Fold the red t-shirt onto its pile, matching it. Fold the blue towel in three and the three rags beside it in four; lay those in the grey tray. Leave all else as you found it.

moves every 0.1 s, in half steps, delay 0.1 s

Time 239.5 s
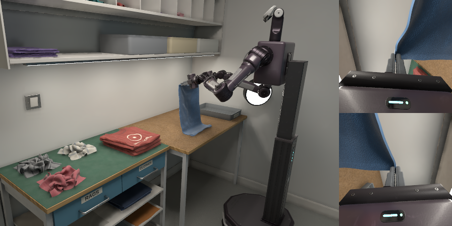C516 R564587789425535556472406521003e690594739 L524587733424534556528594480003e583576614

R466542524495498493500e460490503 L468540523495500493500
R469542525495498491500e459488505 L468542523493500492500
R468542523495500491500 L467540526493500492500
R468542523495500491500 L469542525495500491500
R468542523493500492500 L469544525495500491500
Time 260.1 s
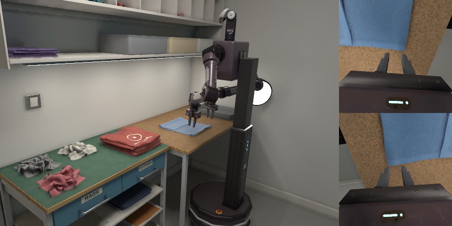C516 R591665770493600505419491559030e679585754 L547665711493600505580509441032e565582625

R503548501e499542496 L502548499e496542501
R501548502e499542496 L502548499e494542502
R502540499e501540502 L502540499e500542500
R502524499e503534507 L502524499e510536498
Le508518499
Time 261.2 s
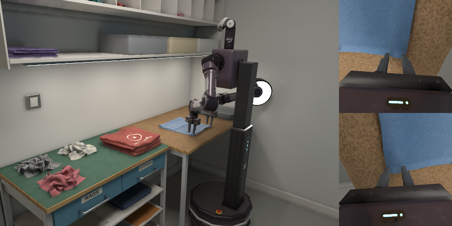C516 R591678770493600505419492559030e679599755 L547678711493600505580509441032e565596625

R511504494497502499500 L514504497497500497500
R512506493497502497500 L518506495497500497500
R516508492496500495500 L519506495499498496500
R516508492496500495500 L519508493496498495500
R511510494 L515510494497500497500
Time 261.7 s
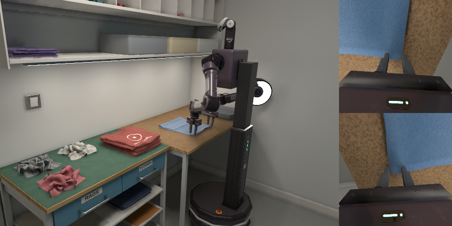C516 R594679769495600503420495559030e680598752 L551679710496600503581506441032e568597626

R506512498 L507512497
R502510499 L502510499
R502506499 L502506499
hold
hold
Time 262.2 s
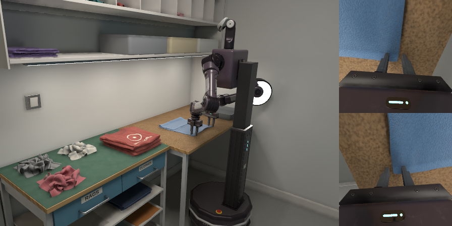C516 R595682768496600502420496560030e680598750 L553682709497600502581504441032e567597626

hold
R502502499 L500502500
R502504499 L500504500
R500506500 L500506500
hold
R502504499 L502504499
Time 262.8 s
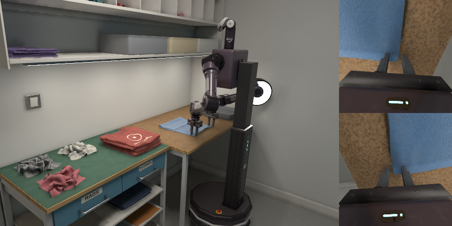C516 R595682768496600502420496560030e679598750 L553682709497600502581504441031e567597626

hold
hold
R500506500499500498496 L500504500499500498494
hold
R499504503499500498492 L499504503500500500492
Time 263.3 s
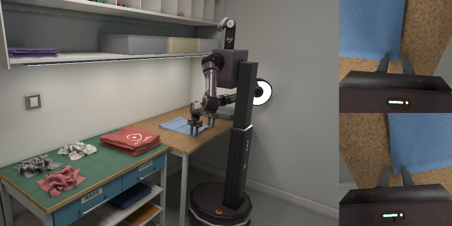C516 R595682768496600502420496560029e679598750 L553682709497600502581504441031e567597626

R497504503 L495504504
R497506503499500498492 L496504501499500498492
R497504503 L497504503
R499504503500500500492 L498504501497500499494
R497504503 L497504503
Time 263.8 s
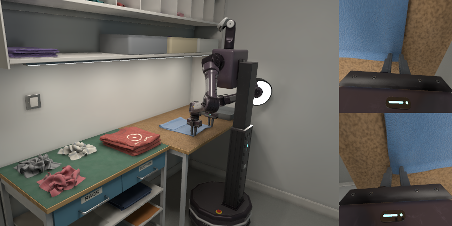C516 R594682768497600502420496560018e678599751 L551682710497600503581504441016e568598627

R499506503499500498497 L497506503500500500496
R497506503
R497504503500500500497 L496504501500500500497
R495504504 L495504504
R495506504 L495504504
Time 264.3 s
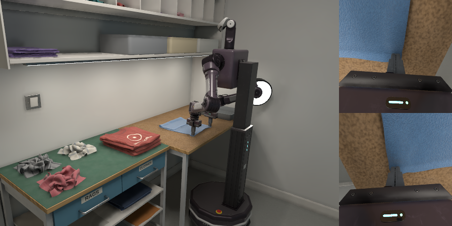C516 R593682769497600502420496560000e678599751 L551682711497600502580504441000e568598628

R495504504
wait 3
L496504501
hold
hold
R497502503500498500500 L496502501
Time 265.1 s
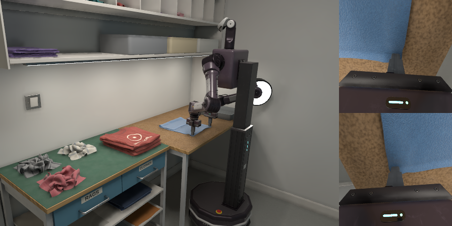C516 R593682769497600502420496560000e677600751 L550682711497600502580503441000e569599629

R497498503499498498507 L496500500497500499507
R495496504 L496498500
R493496505499500498521 L494496502499498498521
R491498505 L491496505
R489500506500500500529 L489500506500500500526
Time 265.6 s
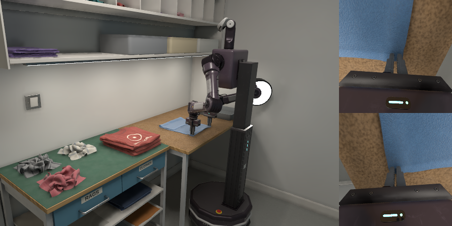C516 R592681770499600501419498559012e676600752 L549681712499600501581502441015e572600630

R489500506 L491502505
R491500505500500500505 L493500505498500501505
R495500504 L493500505
R497500503 L497500503
hold
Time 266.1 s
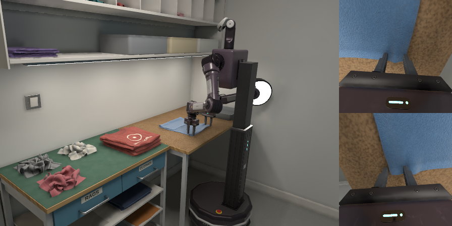C516 R589681772499600501419498559038e674602752 L547682713499600500581501441038e573602633

hold
hold
R502502499
R502504499 L500504500
R502506499 L500508500
R500506500 L502508499
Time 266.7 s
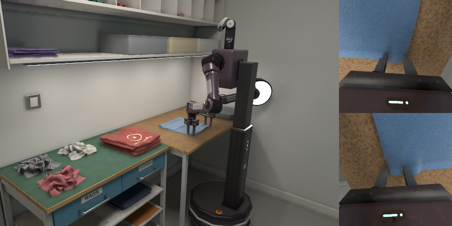C516 R589682772499600501419498559038e674602752 L547682713499600500581501441038e573602634

R500508500 L502506499
R500508500
R502508499 L500506500
R502506499500500500500
hold
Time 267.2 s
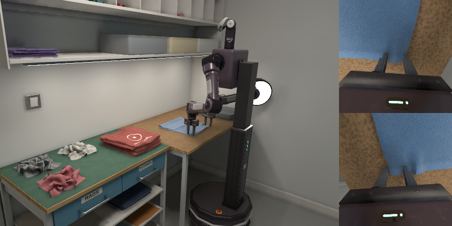C516 R589683772498600501419498559038e673602751 L547682713499600501581501441038e572602634

hold
R501506502499500498495 L500506500500500500494
R499506503 L499506503
R499506503500500500492 L499506503501500502492
R499506503 L497506503
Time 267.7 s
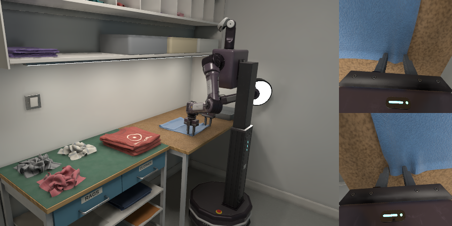C516 R588683772498600502419497559030e673602752 L547683713499600500581501441032e573602634

R501506502499500498493 L493506505503500501492
R499506503 L493504505
R500506500499500498495 L493504503500498500494
R499508503 L493504503
R499508503499500498495 L493504505501500502493
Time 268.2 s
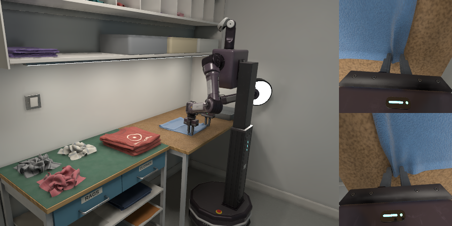C516 R588683773497600502419497559019e673603752 L546682714500600501581501441020e574603635

R499506503 L493506505
R500506500499500498495 L493506503501500502493
R499508503 L491504504
R499506503499500498496 L491506504500498500494
R497506503 L491506504
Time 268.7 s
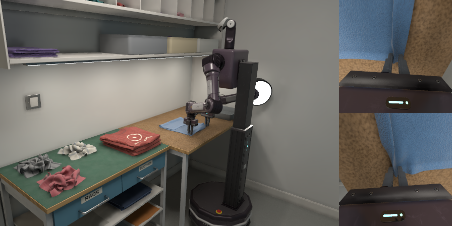C516 R587683773498600502419497559009e672603752 L545682715499600501580501441011e573603636

R497508503499500498497 L493508503
R495508504 L491506504
R495508504500500500497 L491506504501500502496
R497508503500500500497 L493506503
R497506503502500499497 L494506502501500502492
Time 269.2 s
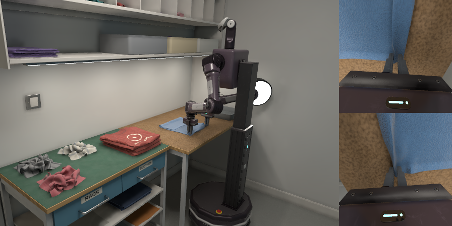C516 R587683773498600501419498559008e671604751 L545682715499600501580501441010e574604637

hold
L494508500500498500497
R499506503500500500497
L494508500499500503497
hold
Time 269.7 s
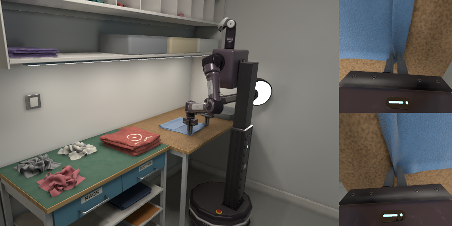C516 R587683773498600501419498559007e671604752 L545682715499600501581501441009e575604637

hold
L496508500
hold
hold
hold
Le481498496
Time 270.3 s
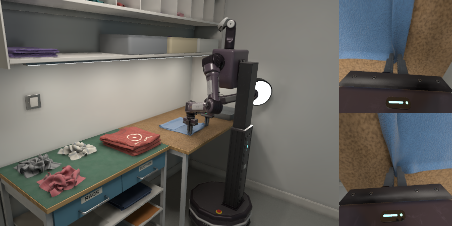C516 R587683773498600501419498559007e671604751 L545682715499600501580501441009e574604637

Le462498495
Le445498495
Le439496497
Le435494499
Le431490498
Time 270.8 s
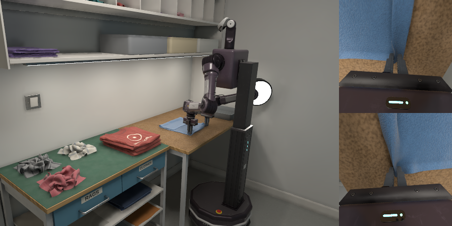C516 R587683774498600501419498559007e671604751 L545682715498600501580502441009e565604636

Le429488499
Le428484502
Le427482504
Le427478506
Le431476509
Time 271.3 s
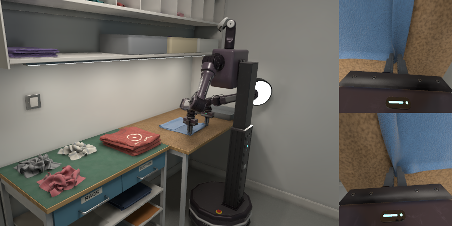C516 R586683774498600501419498559007e671604751 L545682715499600501580502441009e548601637

Le434474512
Le437474513
Le440474516
Le443472519
Le447472523
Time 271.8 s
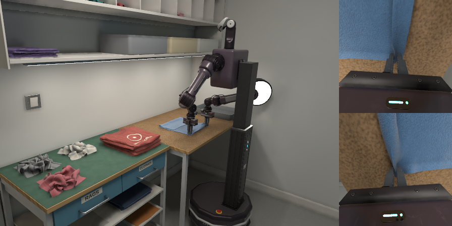C516 R586683774498600501419498559007e671604751 L545682715499600501580502441009e531594641

Le449472524
Le452472527
Le455470528
Le458470531
Le459470533
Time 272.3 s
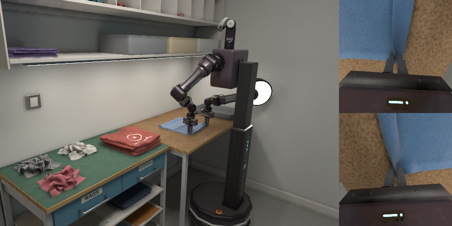C516 R586683774498600501419498559007e671604751 L545682715499600501580501441009e517586648

Le462470536
R499502503 L494504500e470474528
R497494503499500498500 L493498503500500500500e484484515
R495484504499500496500 L491488504499500498500
R493472505499500496500 L491478504497500499497
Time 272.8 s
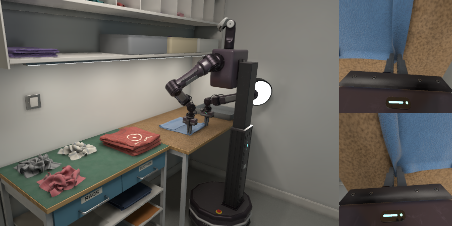C516 R586681774499600500419499559006e671604752 L544681716500600501580501441007e509579655

R488464509496500495497 L486470509497500497497
R482462515495500493500 L482462515495500493500e484482519
R477462517495500491500 L479460517493500492500e480478527
R475462518495500491500 L476462520493500492500e484482525
R474466521493500492500 L474468521493500492500e488488524
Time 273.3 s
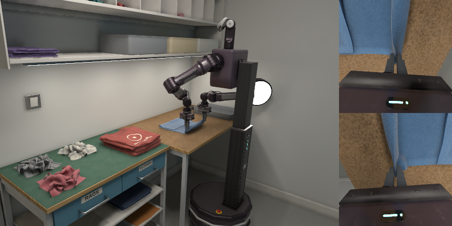C516 R581672778505600496420506559006e665607756 L538672719505600497580494441006e506575659

R471474524492500490500 L470476522493500492500e488490526
R466480524494500489500 L466480524494500489500e486484531
R465482526494500489500 L466480524492500490500e482476537
R465484526493500492500 L465482526492500490500e482472543
R465486526493500492500 L465484526493500492500e484470542
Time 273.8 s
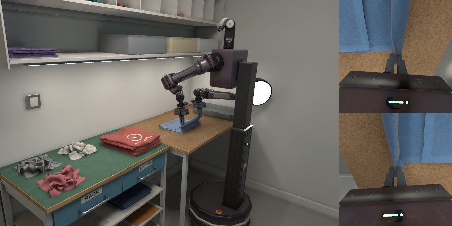C516 R571665785514598490421517559006e650612760 L529665726513599490579483441006e502571666

R465490526495500491500 L465488526495500493500e487470544
R465494526498500494500 L465494526495500493500e490474542
R467498525497500497500 L465498526496500495500e495482543
R471500524497500497500 L470500522497500497500e497486537
R477500517499500496500 L477500517497500497500e498486535
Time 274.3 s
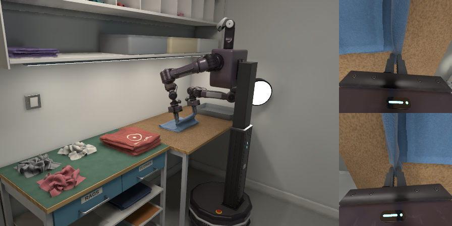C516 R561664792520597485422524558006e635613765 L519663734519597486578476443006e499563678

R485498512 L485498512e498486524
R494498507499500498500 L492498507e499490515
Le500496511
R502500499
hold
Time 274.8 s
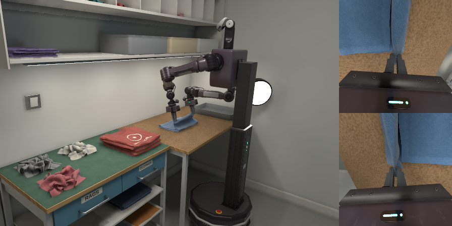C516 R558663795522596485422526557006e630613767 L516664736520597485578475443006e498560683

hold
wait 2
R497500503 L497500503
R490502508 L492502507
R483506513 L485504512
R479506517 L479506517e504496526
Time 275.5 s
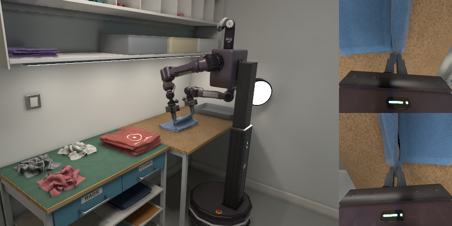C516 R557664795521597485422526557006e628613768 L515664737520597485578475443006e499561684

R474506521 L474508521e503488537
R472508521 L472508521e505490536
R472510521 L472508521
R474512521 L474510521499500498500
R475516518497500497500 L475516518497500497500
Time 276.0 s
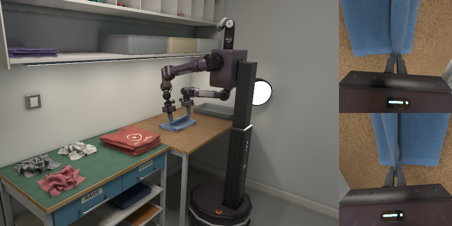C516 R549666801522596485422526557006e619611771 L507666743521597485578474443006e500559692

R477522517496500495500 L479522517496500495500
R479524517496500495500 L479524517496500495500
R480524516496500495500 L480524514496500495500
R483520513496500495500 L483522511496500495500
R485516512497500497500 L486516509496500495500
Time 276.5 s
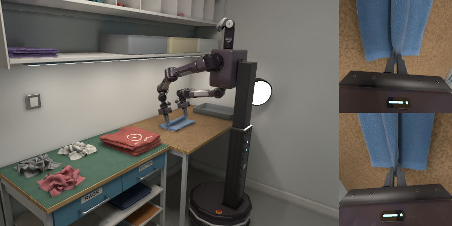C516 R542673806526595481424532556006e608607775 L500673748525595481577469444006e506564704

R490510508499500496500 L492510507
R495506504499500498500 L495504504
L499500498
R502498499
hold
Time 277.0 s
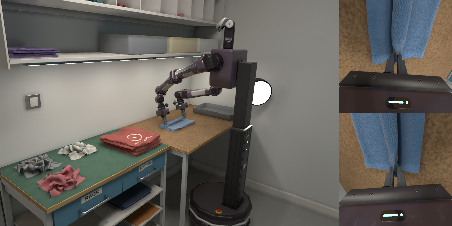C516 R539676808528594480424534556006e602603778 L497676751527594480576466444006e514568715

hold
hold
hold
L506496493499500498500
L507494491
hold
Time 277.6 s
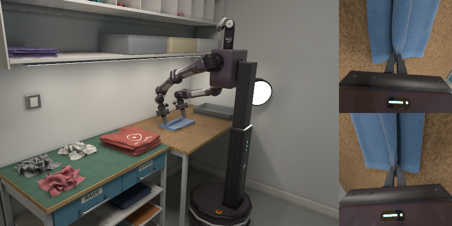C516 R539676809528594480424534556006e602603778 L497676750528594480576466444006e515568715

L506496493
hold
hold
R495500504504500505518 L500498500504500505518
R488500509505500509500 L495498504505500509500
R493498505504500505500 L496498501505500507500
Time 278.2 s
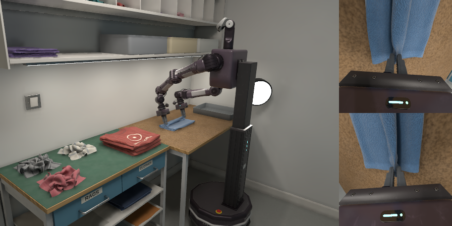C516 R538676809526595481424532556006e602604778 L497676751526595481576468444006e513567712

R498498501 L500498500
hold
hold
hold
R502498499501500502500
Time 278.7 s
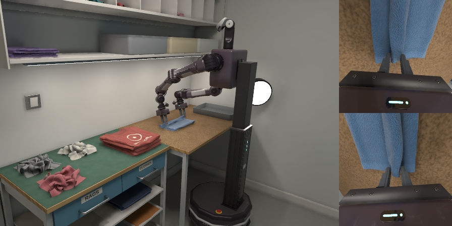C516 R537676810524595483423530557024e602604778 L495676751523596483577471443024e511567710

R498500501504500505500 L498498501501500504500
R492502507505500509500 L493500505505500509500
R483502513509500512500 L485502510509500514500
R478502515512500515500 L478502515512500515500
R473504519513500517500 L473502519513500517500
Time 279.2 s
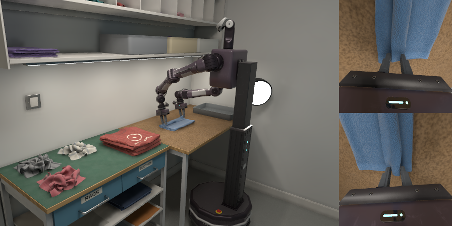C516 R535677812519597487422523558024e603604777 L493676753518597487579478442024e509566708

R470504522511500517500 L470502522513500517500
R467500525511500517500 L469500525513500517500
R467498525510500515500 L468498523510500515500
R475490518509500514500 L475488518509500514500
R483478511509500514500 L483478513509500512500
